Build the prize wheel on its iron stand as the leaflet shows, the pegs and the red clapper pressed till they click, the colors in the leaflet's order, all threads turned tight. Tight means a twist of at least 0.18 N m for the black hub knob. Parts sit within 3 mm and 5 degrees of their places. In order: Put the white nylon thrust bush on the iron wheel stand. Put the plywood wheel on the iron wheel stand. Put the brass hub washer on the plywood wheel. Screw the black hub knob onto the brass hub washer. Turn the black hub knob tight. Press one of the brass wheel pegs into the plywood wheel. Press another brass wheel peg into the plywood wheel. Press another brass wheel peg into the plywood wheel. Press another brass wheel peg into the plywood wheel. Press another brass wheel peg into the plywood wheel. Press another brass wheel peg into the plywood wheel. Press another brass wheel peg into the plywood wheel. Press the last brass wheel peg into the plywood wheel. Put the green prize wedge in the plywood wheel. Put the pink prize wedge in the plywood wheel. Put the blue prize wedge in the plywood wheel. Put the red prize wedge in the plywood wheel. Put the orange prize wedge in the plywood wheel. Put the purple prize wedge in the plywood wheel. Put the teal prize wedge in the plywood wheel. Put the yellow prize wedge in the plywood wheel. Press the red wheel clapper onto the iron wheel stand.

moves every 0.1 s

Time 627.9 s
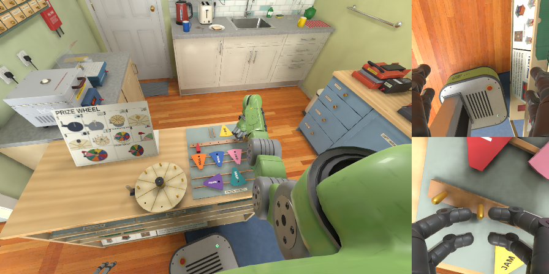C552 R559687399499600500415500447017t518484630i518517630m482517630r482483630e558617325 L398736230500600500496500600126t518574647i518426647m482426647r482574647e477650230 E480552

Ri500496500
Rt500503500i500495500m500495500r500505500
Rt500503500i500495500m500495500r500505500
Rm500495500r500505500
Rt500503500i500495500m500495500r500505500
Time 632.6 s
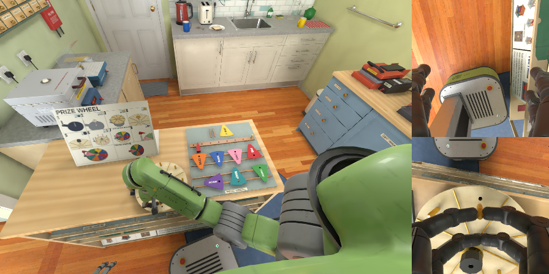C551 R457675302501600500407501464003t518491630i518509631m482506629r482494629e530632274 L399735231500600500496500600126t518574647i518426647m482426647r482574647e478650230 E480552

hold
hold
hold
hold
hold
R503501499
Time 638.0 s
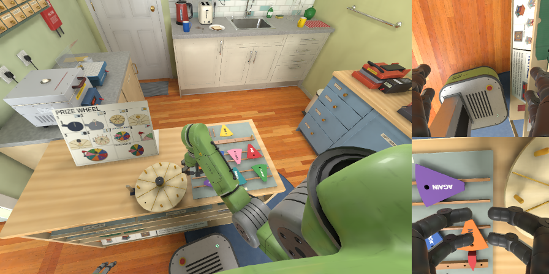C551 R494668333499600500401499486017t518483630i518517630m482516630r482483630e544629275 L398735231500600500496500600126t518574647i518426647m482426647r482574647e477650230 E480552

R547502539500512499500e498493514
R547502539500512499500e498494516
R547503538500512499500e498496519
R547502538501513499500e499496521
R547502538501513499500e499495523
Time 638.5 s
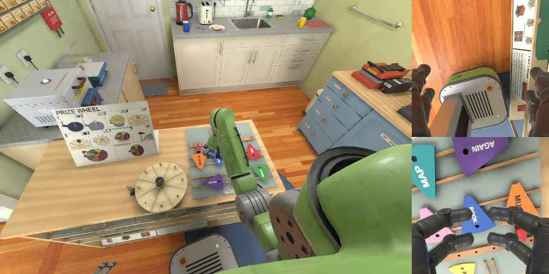C551 R518669353499600500400499508017t518483630i518517630m482516630r482483630e546628284 L398736231500600500496500600126t518574647i518426647m482426647r482574647e477650230 E480552

R547502539501512499500e500494525
R547502539500512499500e501492526
R546501538500512499500
R546502538501512499500
R547502539501512499500
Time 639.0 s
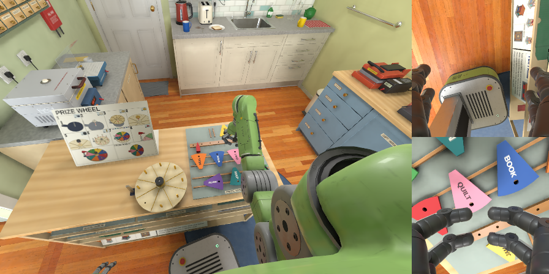C551 R544668374499600500405500531017t518483630i518517630m482516630r482483630e551625299 L398735230500600500496500600126t518574647i518426647m482426647r482574647e477650230 E480552

R547502539501512500500
R547502539501511499500
R546503539501509499500
R545505539501507499500
R544512538
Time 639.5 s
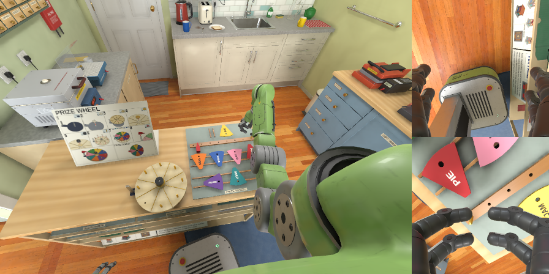C551 R565669391500600499411500546017t518483630i518517630m482516630r482483630e560618318 L398735230500600500496500600126t518574647i518426647m482426647r482574647e477650230 E480552

R539520534501502500500
R526525524
R513524514
R506517506
hold
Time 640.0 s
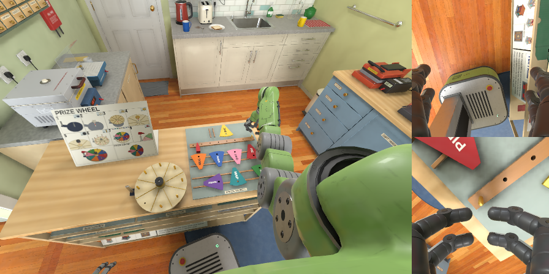C552 R576678400499600500412500547017t518483630i518517630m482516630r482483630e566614327 L398735230500600500496500600126t518574647i518426647m482426647r482574647e477650229 E480552

hold
R501503503
R501504503
R501511503
R501519503
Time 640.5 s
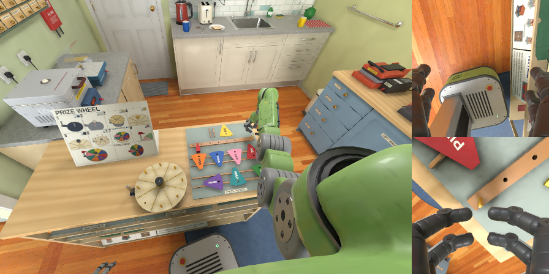C552 R576680401500600500412500547017t518483630i518517630m482516630r482483630e566615327 L398735230500600500496500600126t518574647i518426647m482426647r482574647e477650230 E480552

R501521503
R501518503
R501514503
R502512503
hold
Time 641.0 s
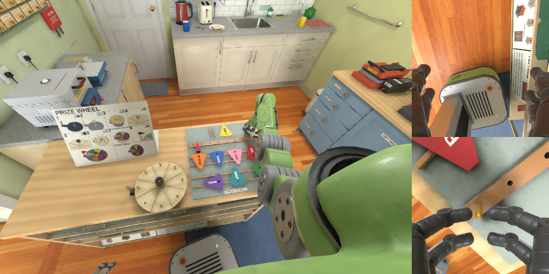C552 R576687401500600500412500547017t518483630i518517630m482516630r482483630e566616328 L398735230500600500496500600126t518574647i518426647m482426647r482574647e477650230 E480552

R502505503
hold
Rt500503500i500498500m500498500r500502500
Rt500505500i500495500m500495500r500505500
hold
Rt500504500i500495500m500495500r500505500
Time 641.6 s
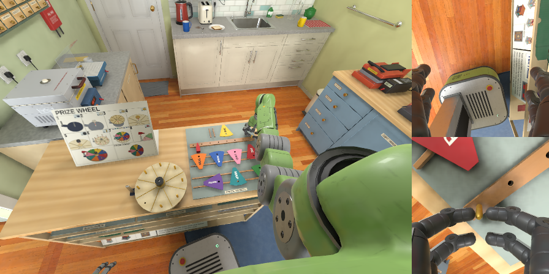C552 R575687401500600500412500547011t518487630i518514630m482514630r482486630e566616328 L398735230500600500496500600126t518574647i518426647m482426647r482574647e477650230 E480552

Rt500503500i500495500m500495500r500505500
Rt500503500i500495500m500495500r500505500
Rt500498500i500501500m500495500r500505500
Ri500501500m500495500r500505500
Rt500502498i500496497m500497498r500503498
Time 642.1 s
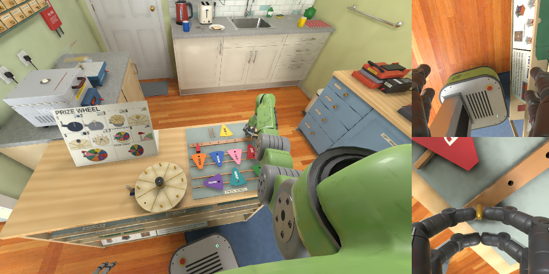C552 R575687401500600500412500547007t518488631i518511631m482507631r482493631e566616328 L398735230500600500496500600126t518574647i518426647m482426647r482574647e477650230 E480552

Rt500508496i500488494m500492494r500508494
Rt500512493i500482489m500486489r500514489
Rt500511494i500483490m500485490r500515490
Rt500511493
hold
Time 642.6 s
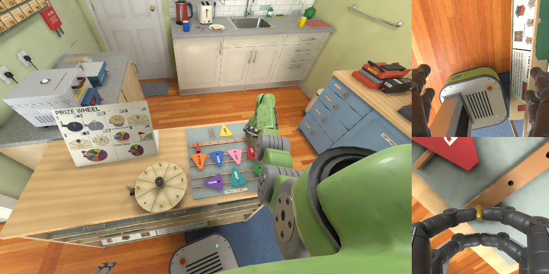C552 R575687401500600500412500547003t518490630i518509630m482506629r482494629e566616328 L398735230500600500496500600126t518574647i518426647m482426647r482574647e477650230 E480552

hold
hold
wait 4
R501502502
hold
hold
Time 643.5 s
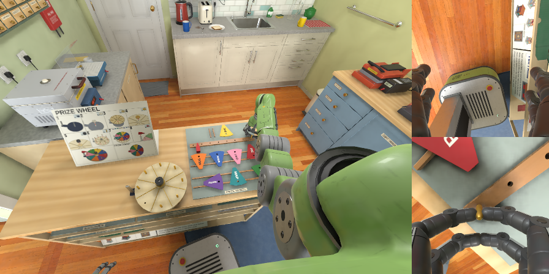C552 R575687401500600500412500547003t518490630i518509630m482506629r482494629e565617328 L398735230500600500496500600126t518574647i518426647m482426647r482574647e477650230 E480552

R502503503
hold
R502501503
R502491503
R500479501
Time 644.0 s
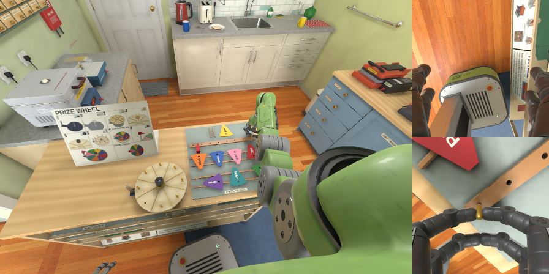C552 R575684401500600500412500547003t518490630i518509630m482506629r482494629e565616327 L398735230500600500496500600126t518574647i518426647m482426647r482574647e477650229 E480552

R495466497
R488458492
R477460484e478499478 Le482504502
R467470476499501500500e473502472 Le482504501
R459482470e471507469
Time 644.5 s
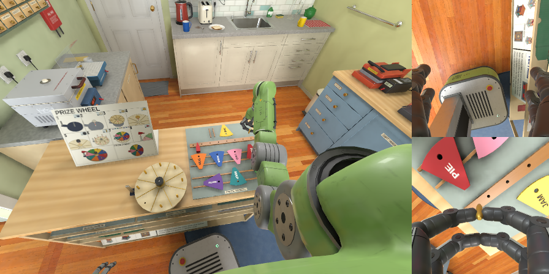C552 R564665392500600502412500548003t518490630i518509630m482506629r482494629e560617320 L398735230500600500496500600126t518574647i518426647m482426647r482574647e477651230 E480552

R456490469e471508467 Le482502502
R455497468499501501500e472508467
R455501467e474508467 Le482504502
R455502467498501501500
R455503467498501500500
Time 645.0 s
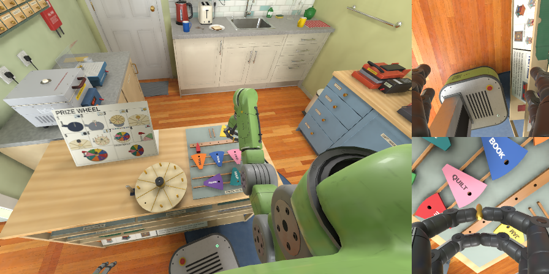C551 R540663376500600501413499550003t518490630i518509630m482506629r482494629e551623304 L398736230500600500496500600126t518574647i518426647m482426647r482574647e477650230 E480552

R455502467499501500500
R454502467499501501500
R454502467499501501500e482497474 Le482504502
R454503467499501501500e483496477
R455503466499501501500e484496480
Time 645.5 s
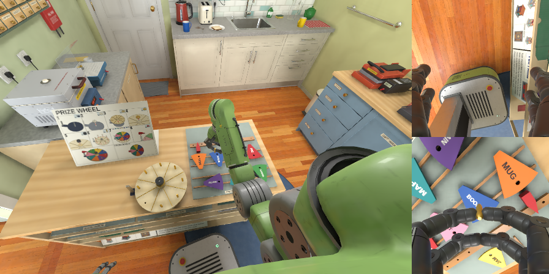C551 R516664359500600501414500551003t518490630i518509630m482506629r482494629e544625291 L398735231500600500496500600126t518574647i518426647m482426647r482574647e477650230 E480552

R455502466499501501500e485495482 Le481503502
R455501467499501501500
R455502467499501501500
R455501467499502501500e482496492 Le482504502
R455502466e481495493
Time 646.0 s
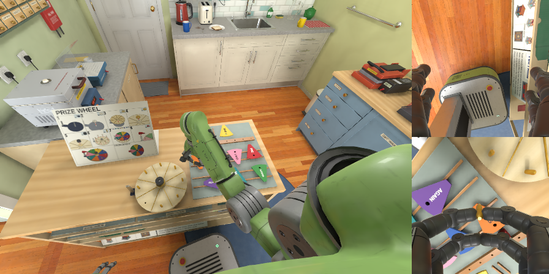C551 R492664341500600501416500554003t518490630i518509630m482506629r482494629e540625283 L398735231500600500496500600126t518574647i518426647m482426647r482574647e477650230 E480552

R456501466e478496496
R456501466500501501500
R456501467
R455501467499501501500
R455501467499501501500
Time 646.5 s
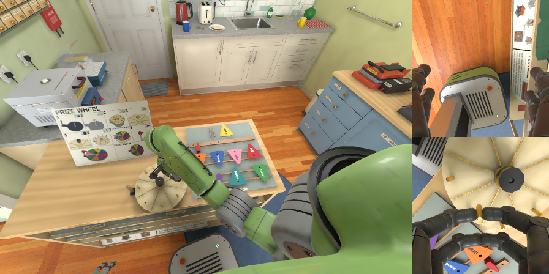C551 R467663324501600500417500555003t518490630i518509630m482506629r482494629e532625281 L398735231500600500496500600126t518574647i518426647m482426647r482574647e477650230 E480552

R456501466
R456503466500501501500
R457506467
R462516471e462499497
R469526476e466503496 Le481503502
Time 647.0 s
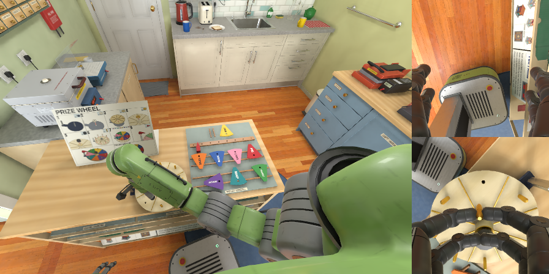C551 R447666309501600501417500556003t518490630i518509630m482506629r482494629e519626280 L399735231500600500496500600126t518574647i518426647m482426647r482574647e478650230 E480552

R482528485
R493523493
R501514498
hold
hold
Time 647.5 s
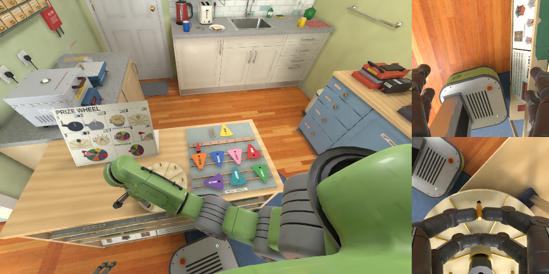C551 R441676305500600500417500556003t518490630i518509630m482506629r482494629e517630278 L399735231500600500496500600126t518574647i518426647m482426647r482574647e478650230 E480552

hold
R502506501
R503510502
R503511501
R503509501
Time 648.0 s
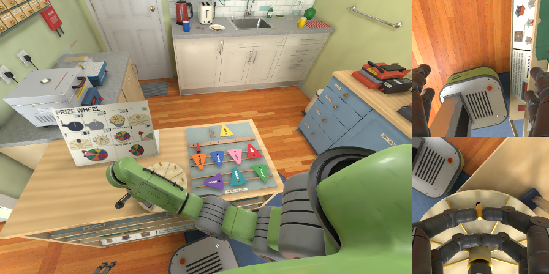C551 R441679306500600500417500556003t518490630i518509630m482506629r482494629e517631279 L399735231500600500496500600126t518574647i518426647m482426647r482574647e478650230 E480552

R503508500
R503507499
R503507499
R504508499
R505511499
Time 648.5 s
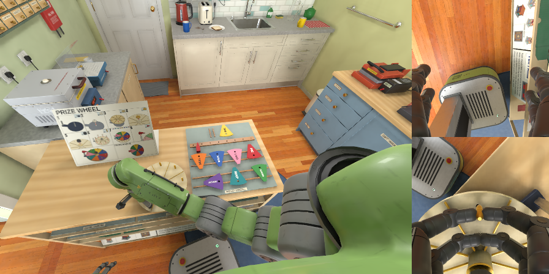C551 R441681306499600500417499556003t518490629i518509630m482506629r482494629e517632279 L398735231500600500496500600126t518574647i518426647m482426647r482574647e477650230 E480552

R504512500
R505513500
R505513500t501510496i499482490
hold
hold
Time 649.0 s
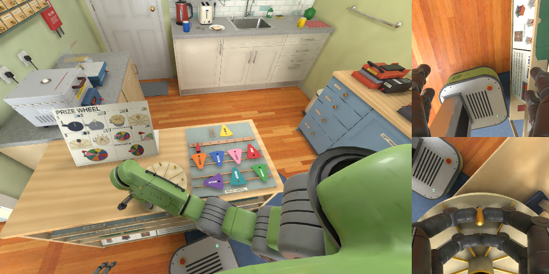C551 R441684306499600500417499556003t519490629i518509630m482506629r482494629e518633279 L398735231500600500496500600126t518574647i518426647m482426647r482574647e477650230 E480552

R504507500
hold
hold
R504505499
R504507499
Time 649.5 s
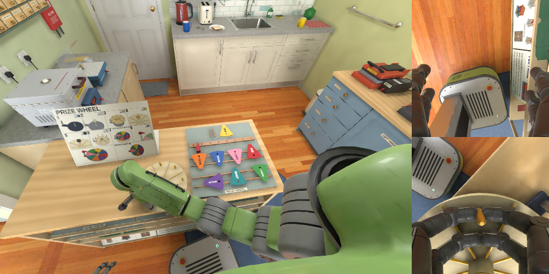C551 R442685305499600500417499556002t519491629i518509630m482506629r482494629e518634278 L399735231500600500496500600126t518574647i518426647m482426647r482574647e478650230 E480552

hold
hold
hold
R503501500
R503498500
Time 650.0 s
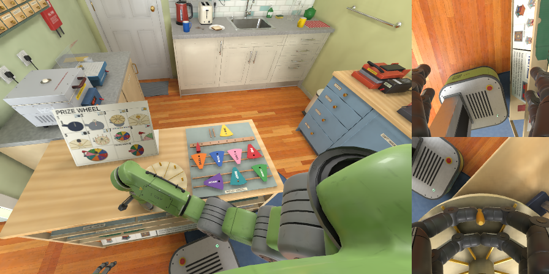C551 R442685305499600500417499556002t519491629i518509630m482506629r482494629e518634278 L399735231500600500496500600126t518574647i518426647m482426647r482574647e478650230 E480552

R502495501
R502494501
R502495500
hold
hold
hold
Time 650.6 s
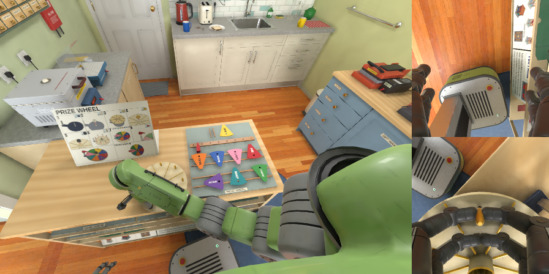C551 R442683305500600500417500556002t519490630i518509631m482506629r482494629e518633278 L399735231500600500496500600126t518574647i518426647m482426647r482574647e478650230 E480552

R503503501498500503500
R503504502496500505500
R504505501496500504500
R503504501
R503505500
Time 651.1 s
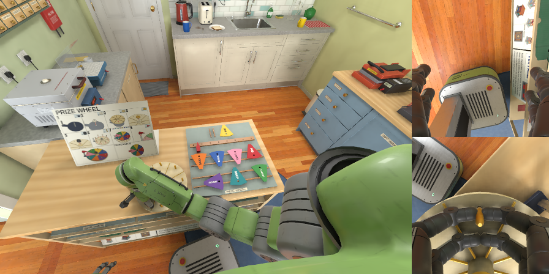C551 R442684306495600496417498556002t519490630i518509630m482506629r482494629e520635279 L399735231500600500496500600126t518574647i518426647m482426647r482574647e478650230 E480552

R502504500
hold
hold
R503504500t499510494i501483488
R502505499
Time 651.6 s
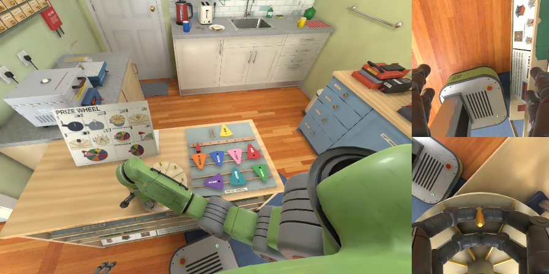C551 R442685306495600496417498556002t519491630i518508630m482506629r482494629e520635279 L399735231500600500496500600126t518574647i518426647m482426647r482574647e478650230 E480552

hold
hold
hold
R503503500
R503502500t500508496i501487493m500489493r500511493
Rt500503499i500495498m500496498r500504498
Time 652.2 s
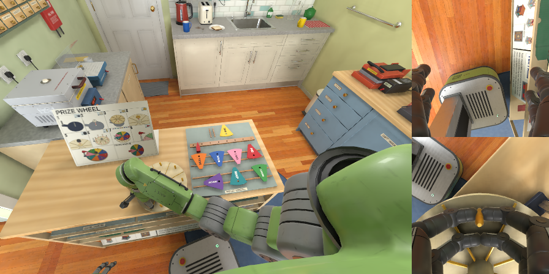C551 R441685306495600496417498556002t518491630i518508630m482506629r482494629e520635279 L398735231500600500496500600126t518574647i518426647m482426647r482574647e478650230 E480552

R503502500t500499500i500499500m500501500r500499500
Rt500499500i500501500
Rt500498500i500501500m500502500r500498500
Rt500498500i500502500m500502500r500498500
Rt500494500i500506500m500507500r500493500
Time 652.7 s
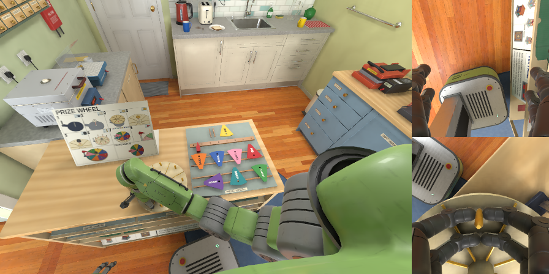C551 R442685306495600496417498556007t518488630i518511630m482508630r482492630e520635279 L399735231500600500496500600126t518574647i518426647m482426647r482574647e478650230 E480552

Rt500493500i500508500m500509501r500490501
Rt500495500i500506500m500509501r500488501
Rt500499500i500503500m500507501r500490501
Rm500506501r500492501
Rr500494502
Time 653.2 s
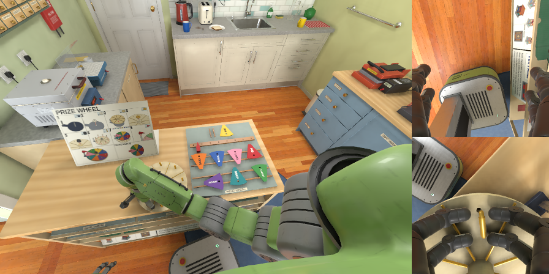C551 R442685306495600496417498556019t518482630i518517630m482516630r482482629e520635279 L399735231500600500496500600126t518574647i518426647m482426647r482574647e478650230 E480552

hold
Rm500503502r500496503
Rm500503502r500497503
hold
R501500498501499500500r500498503
R499499497501498499500
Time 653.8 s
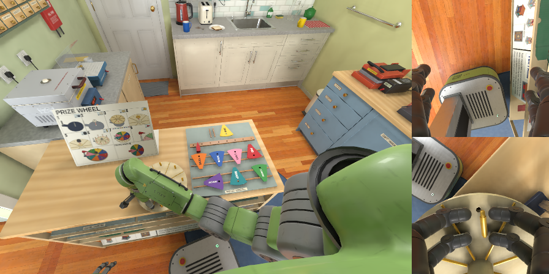C551 R441685306495600497417498556019t518482630i518517630m482518631r482480631e520635279 L399735231500600500496500600126t518574647i518426647m482426647r482574647e478650230 E480552

R498499495502497498500m500502501r500499502
R497499494502496497500m500501501r500501501
R496499493502496498500m500499500r500502500
R496501494502497499500m500498499r500503498
R499504496m500497499r500503498
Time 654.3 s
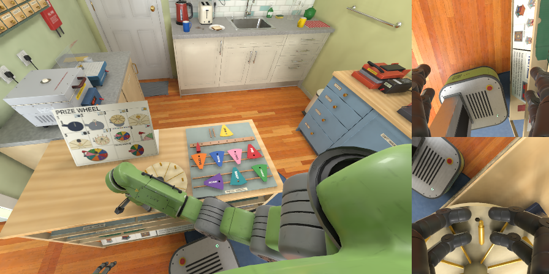C551 R439684303499600500414499550019t518482630i518517630m482519631r482481632e516633278 L399735231500600500496500600126t518574647i518426647m482426647r482574647e478650230 E480552

R501505499
R502503500500500500500
hold
R503501500
Rt500502500i500498500m500497500r500503500
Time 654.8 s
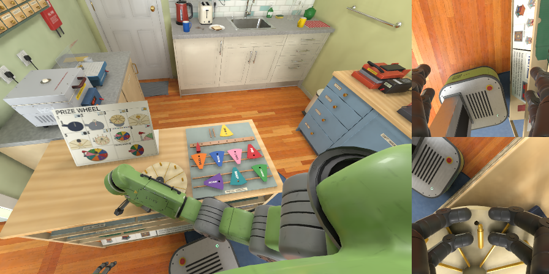C551 R438685303500600501413499550019t518482630i518517630m482517631r482483631e516633278 L399735231500600500496500600126t518574647i518426647m482426647r482574647e478650230 E480552

Rt500504500i500495500m500495500r500505500
Rr500505500
Rt500504500i500495500m500495500r500505500
Rt500503500i500495500m500495500r500505500
Rt500503500i500495500m500495500r500505500
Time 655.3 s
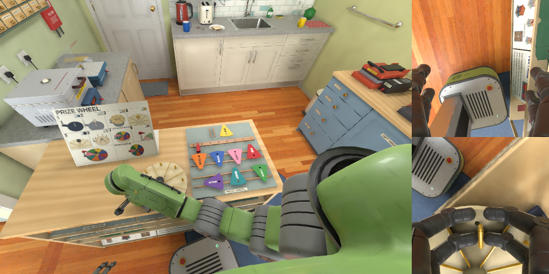C551 R438685303500600501413500550007t518488630i518511630m482510631r482489631e516633278 L399735231500600500496500600126t518574647i518426647m482426647r482574647e478650230 E480552

Rt500503500i500495500m500495500r500505500
Rt500504500i500495500m500500499r500500499
Rt500504500i500495500m500501499r500499499
Rt500504500i500497500
Rt500504500
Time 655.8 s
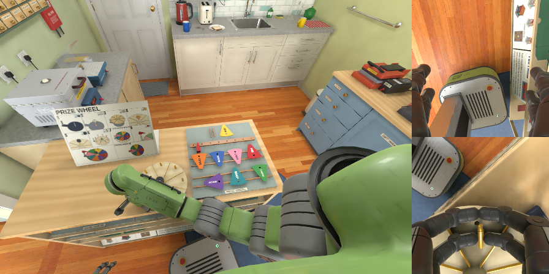C551 R438685303500600500413500550000t518492631i518506631m482511631r482489631e516633278 L399735231500600500496500600126t518574647i518426647m482426647r482574647e478650230 E480552

Rt500500499i500498499m500497499r500503499
Rt500502497i500495496m500494497r500506497
Rt500503497i500492495m500492496r500508496
hold
hold
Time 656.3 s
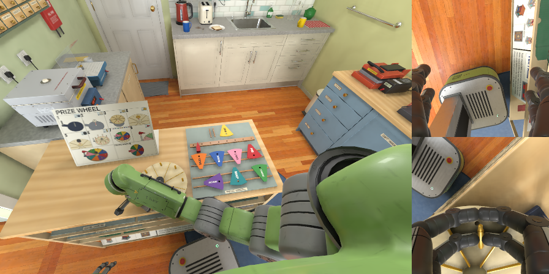C551 R438685303500600500413500550000t518493630i518504630m482509630r482491630e516633278 L399735231500600500496500600126t518574647i518426647m482426647r482574647e478650230 E480552

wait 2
R502496500
R502489500
R503477500t500501500i500498499m500498499r500502499
R503468501
R504464506500499500500t500500499i500499499
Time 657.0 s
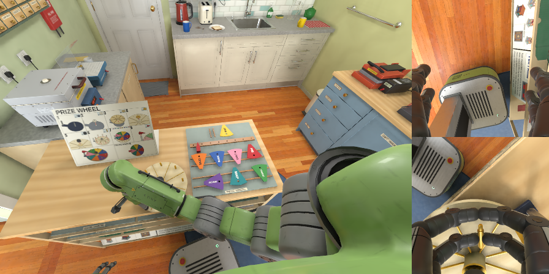C551 R438676303499600501413499550000t518492630i518505630m482509630r482491630e515630278 L399735231500600500496500600126t518574647i518426647m482426647r482574647e478650230 E480552

R506468512500497499500
R509479520500491499500
R510489525499484499500i500498499
R510495527499475500500t500501500
R510497528500466500500
